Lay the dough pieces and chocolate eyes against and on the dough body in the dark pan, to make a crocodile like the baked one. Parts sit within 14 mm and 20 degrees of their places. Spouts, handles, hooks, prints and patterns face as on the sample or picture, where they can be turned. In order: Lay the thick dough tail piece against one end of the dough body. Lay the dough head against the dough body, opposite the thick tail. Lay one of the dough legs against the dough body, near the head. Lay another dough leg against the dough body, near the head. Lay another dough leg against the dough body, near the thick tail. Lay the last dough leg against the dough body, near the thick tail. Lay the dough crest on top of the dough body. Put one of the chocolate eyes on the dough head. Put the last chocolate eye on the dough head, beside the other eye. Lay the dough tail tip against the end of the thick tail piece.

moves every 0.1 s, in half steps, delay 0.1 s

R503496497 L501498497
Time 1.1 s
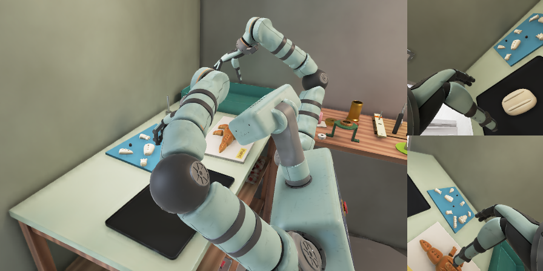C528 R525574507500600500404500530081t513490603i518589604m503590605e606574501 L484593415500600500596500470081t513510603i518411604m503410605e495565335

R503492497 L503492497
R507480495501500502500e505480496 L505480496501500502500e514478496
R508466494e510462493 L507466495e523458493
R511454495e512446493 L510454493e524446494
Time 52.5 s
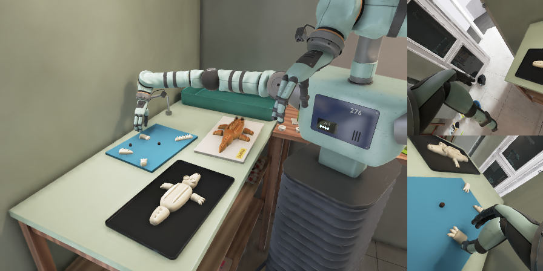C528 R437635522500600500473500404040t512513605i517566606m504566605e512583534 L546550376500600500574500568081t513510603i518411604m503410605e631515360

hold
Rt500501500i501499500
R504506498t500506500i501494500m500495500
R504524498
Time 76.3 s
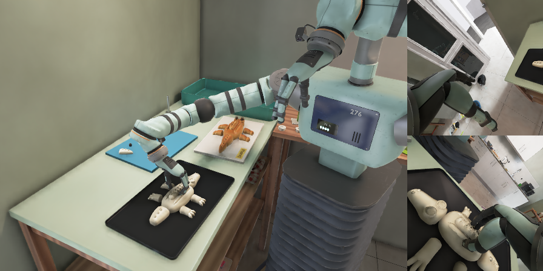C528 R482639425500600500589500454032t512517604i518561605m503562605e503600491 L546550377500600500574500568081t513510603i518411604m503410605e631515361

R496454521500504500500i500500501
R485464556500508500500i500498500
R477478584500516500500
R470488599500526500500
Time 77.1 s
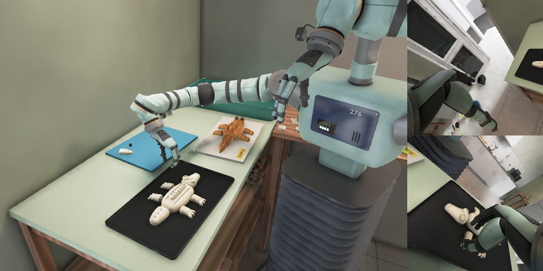C528 R473631453500600500573500432032t512517604i518562605m503562605e505592518 L546550377500600500574500568081t513510603i518411604m503410605e631515361

R470498604500534500500
R470496604500534500500
R470496604500534500500
R470498604503532501500
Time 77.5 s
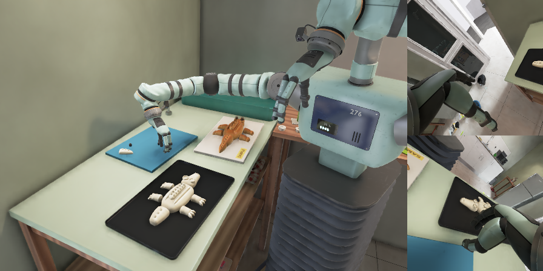C528 R465631479500600499550499413032t512517604i518562605m503562605e514585537 L546550377500600500574500568081t513510603i518411604m503410605e631515360

R471500601503532501500e525496533
R473502596500532500500e521516524
R477508585500526500500e514524513
R484516565503516501500e503522503
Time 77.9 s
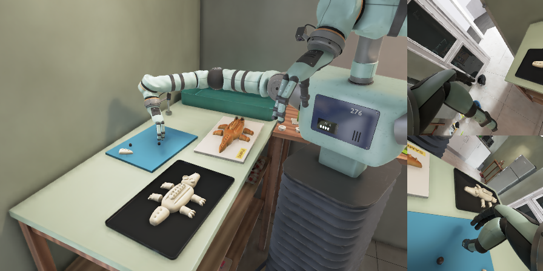C528 R458631501500600499528499404032t512517604i518562605m503562605e519586543 L546550377500600500574500568081t513510603i518411604m503410605e631514360

R492514538503508501500e499516498
R499506513
hold
hold
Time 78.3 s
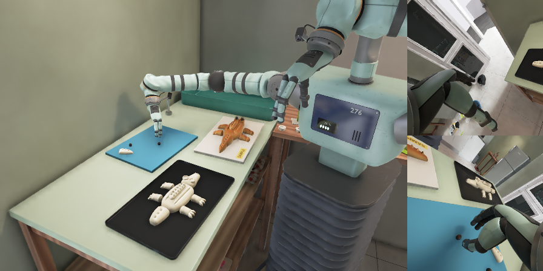C528 R456634509500600500522500402032t512517604i518562605m503562605e519588543 L546550376500600500574500568081t513510603i518411604m503410605e631514360

hold
R504516498t500504500i500494500m500495500
R504534498
R502538499
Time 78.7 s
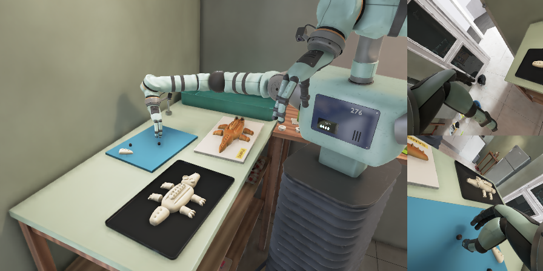C528 R456636509500600500522500402031t512518604i518561605m503561605e519589543 L546550377500600500574500568081t513510603i518411604m503410605e631514360

R502534499t500503500i500494500m500495500
R504526500500500500500t500503500i500494500m500495500
R504516500t500503500i500494500m500495500
R504506498t500503500i500494500m500495500
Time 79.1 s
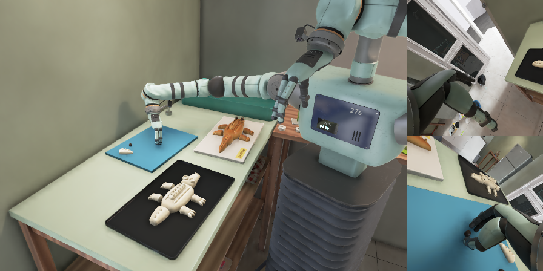C528 R456645509500600500522500403018t512522604i518552606m503554605e519595541 L546550376500600500574500568081t513510603i518411604m503410605e631514360

Rt500503500i500494500m500495500
Rt500504500i500494499m500495500
Rt500504500i500493499m500495500
Rt500502500i500496500m500495500
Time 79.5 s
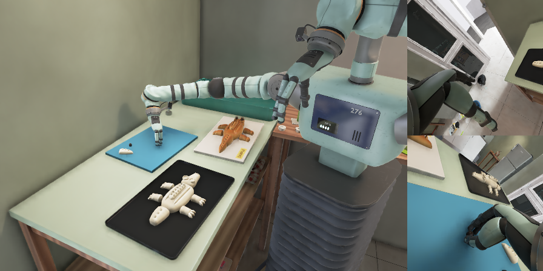C528 R456646508500600500522500403009t512525604i518546606m503548605e519595541 L546550376500600500574500568081t513510603i518411604m503410605e631514360

Rt500499500i500499500m500495500
Rt501503500i499497499m500500499
Rt501508498i499495497m500500499
R503494501t501507499i500499499
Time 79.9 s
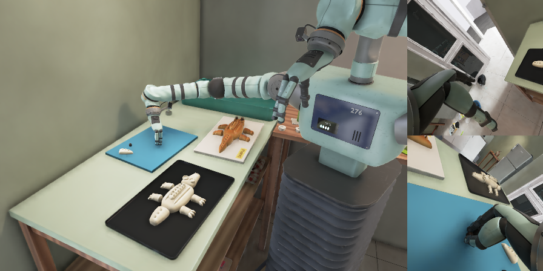C528 R456645508500600500522500403007t512524605i518544606m503544605e519595541 L546550376500600500574500568081t513510603i518411604m503410605e631514360

R503484501i500500499
R504468498i500500499
R507450491i500500499
R514438481
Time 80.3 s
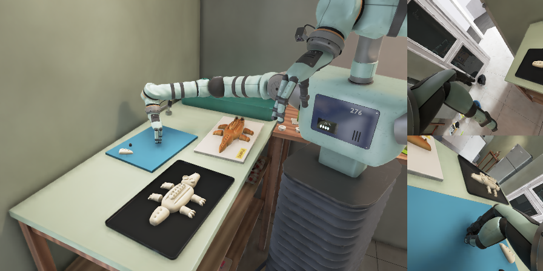C528 R456642508500600500522500402006t512525605i518543606m503545605e519593542 L546550377500600500574500568081t513510603i518411604m503410605e631514360

R527442456500506500500
R540452431500514500500t502507498i500499499
R548468417499516498500t502508498i500499499
R550482412497516499500i500498499
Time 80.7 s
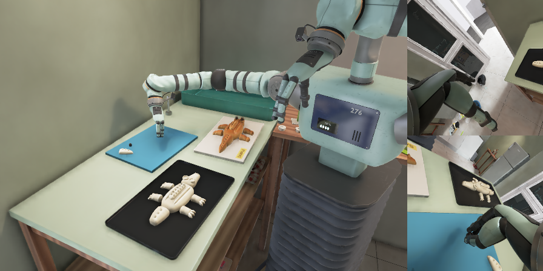C528 R462630497500600501516501401006t512525605i518543606m503545605e523585547 L546550377500600500574500568081t513510603i518411604m503410605e631514360

R550490412498516501500t502508498
R550494412498516501500
R549496410497516499500i500498499
R549496410497516499500
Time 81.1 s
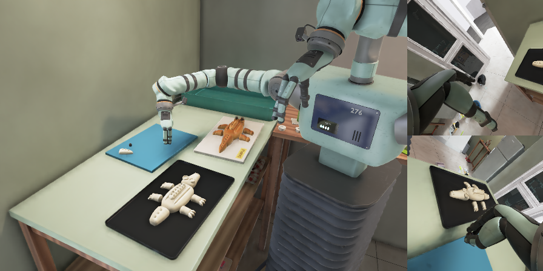C528 R472629477500600501504501400006t512525605i518543606m503545605e523584548 L546550376500600500574500568081t513510603i518411604m503410605e631514360

R551498409498516501500
R549500410498516501500
R546504413497516499500
R543510421498514501500
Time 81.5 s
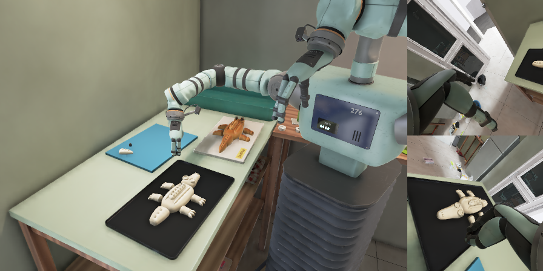C528 R482629459500600501493501400006t512526605i518543606m503545605e519582544 L546550376500600500574500568081t513510603i518411604m503410605e631514360

R533518440
R522522460
R514514481497500499500
R507502495
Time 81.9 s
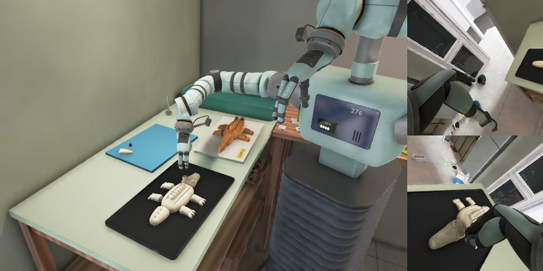C528 R489634445500600501487501401006t512526605i518543606m503545605e515588537 L546550376500600500574500568081t513510603i518411604m503410605e631514361

hold
hold
R503514497
R501528493
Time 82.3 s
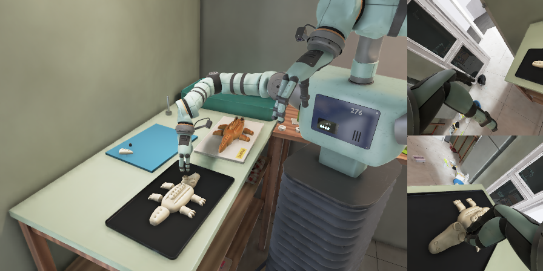C528 R489635445500600500487500401006t512526605i518543606m503545605e515589537 L546550377500600500574500568081t513510603i518411604m503410605e631514360

R502526495
R504516498
R503508501
hold
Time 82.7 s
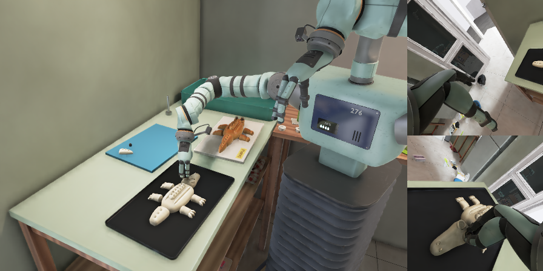C528 R489641444501600500487500401006t512526605i518543606m503545605e515593536 L546550376500600500574500568081t513510603i518411604m503410605e631514360

hold
hold
Rt502506498
Rt501502500i500499500
Rt500499500i500501500m500501500
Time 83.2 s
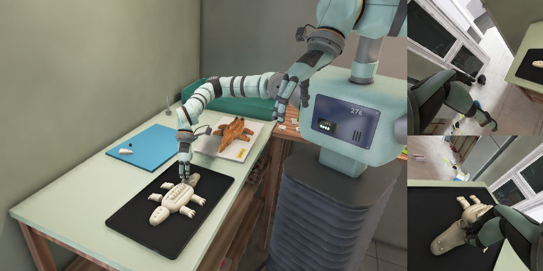C528 R489641444500600500487500401006t512526605i518543606m503545605e515593536 L546550376500600500574500568081t513510603i518411604m503410605e631514360

Rt500499500i500502501m500502500
Rt500498500i500502501m500503500
Rt500498500i500504501m500503500
Rt500495500i500506500m500507501
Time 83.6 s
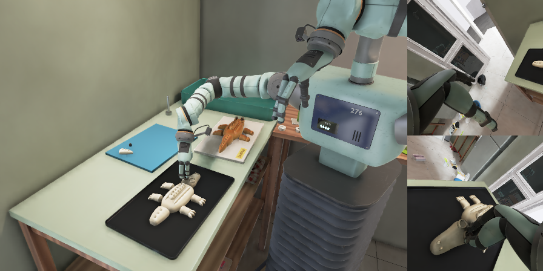C528 R489641444500600500487500401010t512523605i518544606m503547604e515593536 L546550377500600500574500568081t513510603i518411604m503410605e631514360

Rt501491499i500521499m500512500
Ri500523497m500512500
Rt501496499i499515498m500509500
Rt500501500i499504499
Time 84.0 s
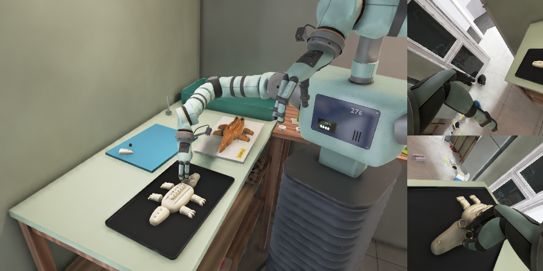C528 R489641444500600500487500401029t512516604i518559605m503557605e515593536 L546550377500600500574500568081t513510603i518411604m503410605e631514360

Ri500498501
R504492500i500497501
R504474500
R497456503
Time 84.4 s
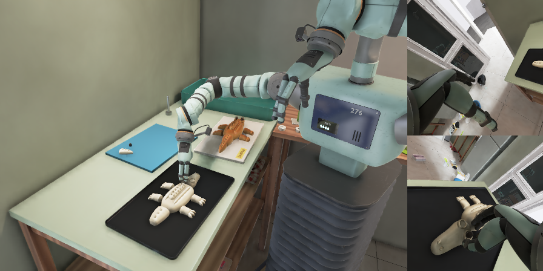C528 R489640444501600500487500401032t512517604i518562605m503561605e515591536 L546550377500600500574500568081t513510603i518411604m503410605e631514360

R476454525500504500500
R453460548500510500500
R436474564500518500500
R426486572501524502500
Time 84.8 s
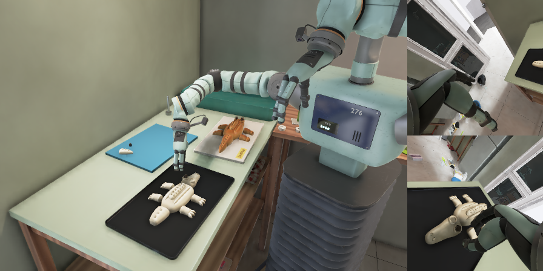C528 R483632450501600500483500401032t512517604i518561605m503561605e516585539 L546550376500600500574500568081t513510603i518411604m503410605e631514360

R425494575501526502500
R425496575501528502500
R423496576501528502500
R424496578501528502500
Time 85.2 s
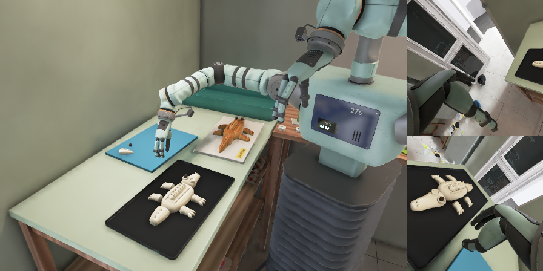C528 R464630468500600500462500408032t512517604i518561605m503561605e520579545 L546550377500600500574500568081t513510603i518411604m503410605e631514360

R424496578501528502500
R425498575503528501500
R425498575503528501500
R425500575501528502500
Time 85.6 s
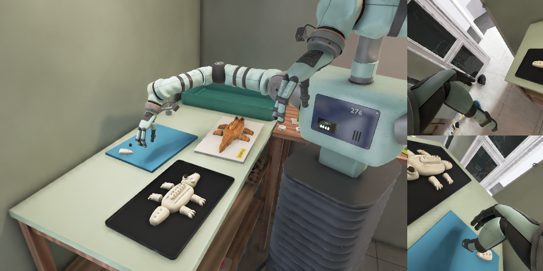C528 R446630485500600500443500418032t512517604i518561605m503561605e519581544 L546550377500600500574500568081t513510603i518411604m503410605e631514360

R428502572501528502500
R430504566501526502500
R446512553503518501500
R465516536503508501500
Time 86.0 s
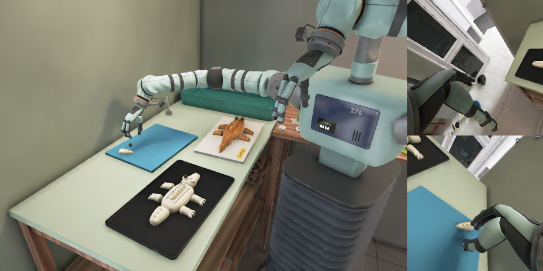C528 R430632501500600499428500430032t512517604i518561605m503561605e515586538 L546550377500600500574500568081t513510603i518411604m503410605e631514360

R484510518
R497500503501502502500
hold
hold
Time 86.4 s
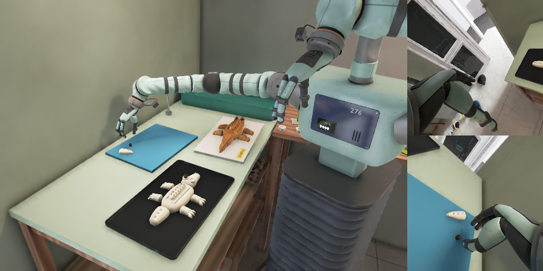C528 R426634505500600500427500432032t512517604i518561605m503561605e514587536 L546550376500600500574500568081t513510603i518411604m503410605e631514360

hold
R504518498t500502500i500498500m500498500
R504536498t500505500i500496500m500495500
R504538498
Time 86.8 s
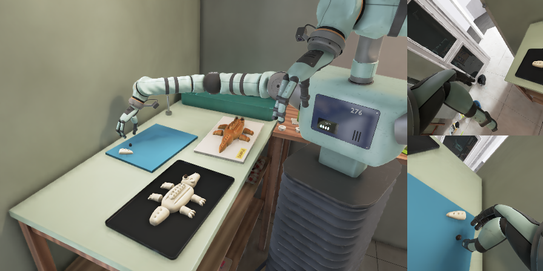C528 R426637504500600500426500432030t512518604i517561605m503561605e514590535 L546550376500600500574500568081t513510603i518411604m503410605e631514360

R504536500t500504500i500496500m500495500
R503526501t500504500i500496500m500495500
R504516498t500504500i500496500m500495500
R504506500t500504500i500496500m500495500
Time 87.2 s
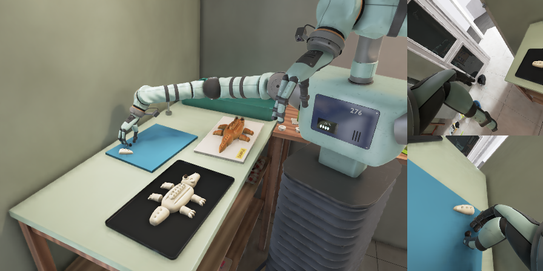C528 R426644504500600500427500432021t513522604i517556605m503555605e514593534 L546550377500600500574500568081t513510603i518411604m503410605e631514360

R504500500t500504500i500496500m500495500
Rt500504500i500496500m500495500
Rt500504500i500496500m500495500
Rt500504500i500496500m500495500
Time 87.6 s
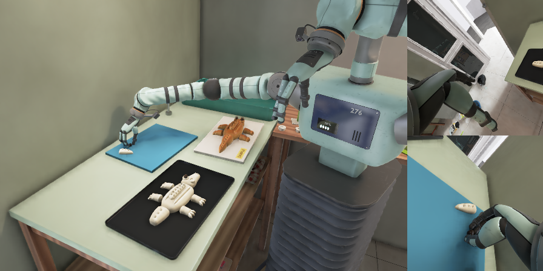C528 R426646504500600500427500432010t513527604i517551605m503548605e514594534 L546550376500600500574500568081t513510603i518411604m503410605e631514360

Rt500504500i500496500m500495500
Rt500499500i500495500m501500500
Rt500504499i500498499m500499499
R503494501t501508497i500497498m500498498
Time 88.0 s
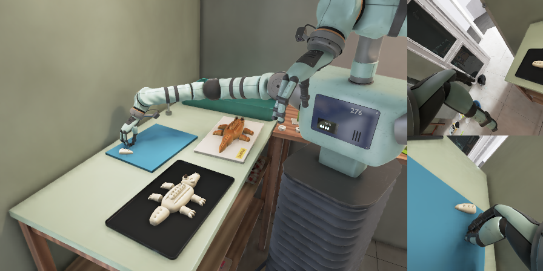C528 R426646504500600500427500432007t513528605i518548606m503546606e514594534 L546550376500600500574500568081t513510603i518411604m503410605e631514360

R503482501i500499499m500498499
R506466498t500507498i500498499m500498499
R512448493t500505499i500496499
R522436484500496500500m500497499
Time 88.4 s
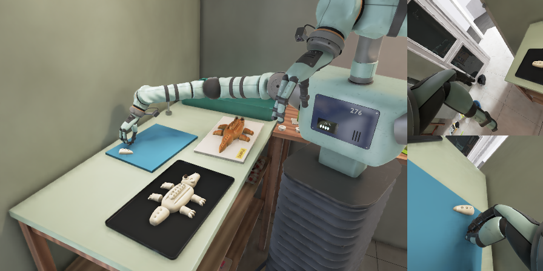C528 R427641504500600500427500432005t513530604i518549605m503546605e514590536 L546550377500600500574500568081t513510603i518411604m503410605e631514360

R542440465500484500500
R561454448500472500500t500506498
R572470439499466498500t500507498i499496499
R575482436499464498500t500508498m501497499
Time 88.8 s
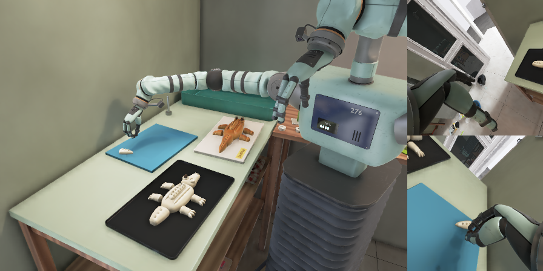C528 R435631497499600500435500424005t513529605i518548605m503546605e517585541 L546550377500600500574500568081t513510603i518411604m503410605e631514360

R574490434500464500500
R574494434499464498500i500495498
R575496436499462498500
R577498435497462499500
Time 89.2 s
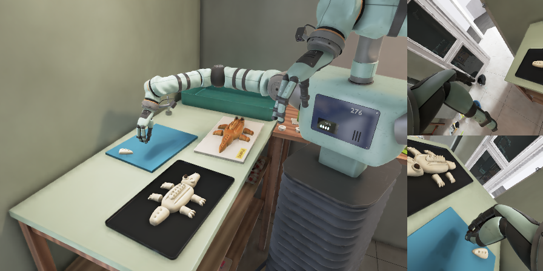C528 R452629481500600501461501408005t513530605i518548605m504546606e519583544 L546550376500600500574500568081t513510603i518411604m503410605e631514360

R577498435497464499500
R575496436499464498500
R574496434499462498500
R576498433500462500500
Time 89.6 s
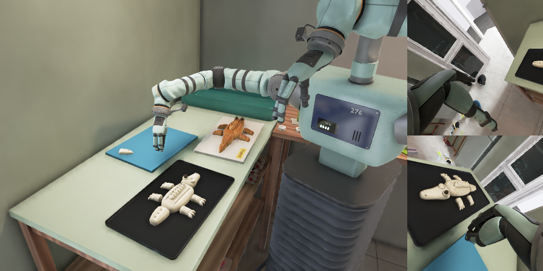C528 R467629468500600501484501401005t513529605i518548605m504546606e519584543 L546550377500600500574500568081t513510603i518411604m503410605e631514360

R576498433498464501500
R574500434497464499500
R572506435499466498500
R568510439499472498500
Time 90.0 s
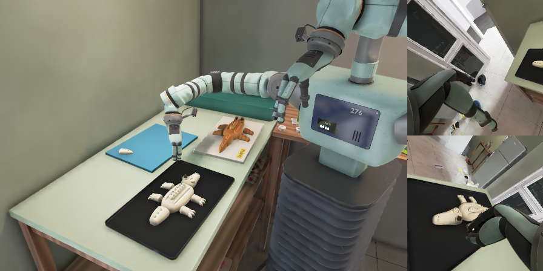C528 R485630452500600501515501401005t513529605i518548605m504546606e514590536 L546550376500600500574500568081t513510603i518411604m503410605e631514360

R552516454499482498500
R535520470
R520514485
R507504497498500501500
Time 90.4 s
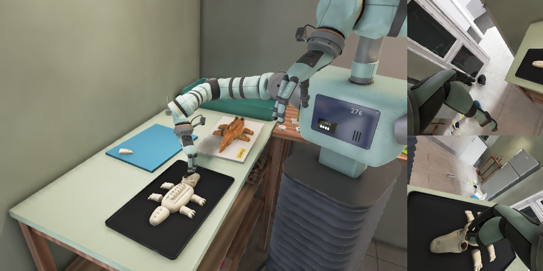C528 R494634443500600501526501403005t513529605i518548605m504546606e513594532 L546550376500600500574500568081t513510603i518411604m503410605e631514361

hold
R503496501
R502498499
R501512497t501508498
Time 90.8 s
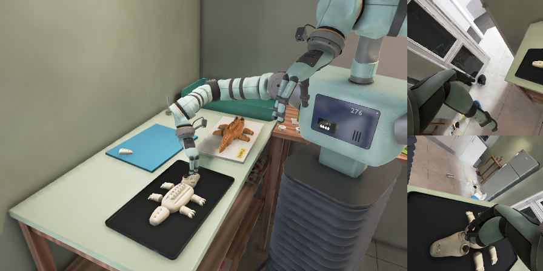C528 R494635443500600500526500403005t513529605i518548605m504546606e513595532 L546550377500600500574500568081t513510603i518411604m503410605e631514361

R501526497
R502524499
R502516499
R503506501t501505498i499497499
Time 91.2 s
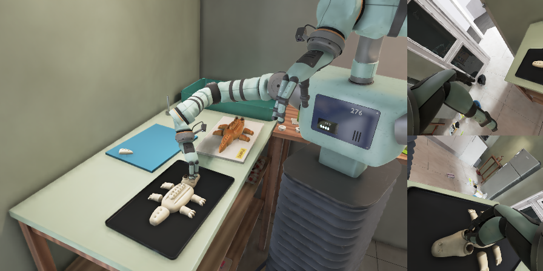C528 R494639442500600500526500403005t513530605i518548605m504546606e513598531 L546550376500600500574500568081t513510603i518411604m503410605e631514360

hold
hold
hold
Rt500504499i500498499m500498499
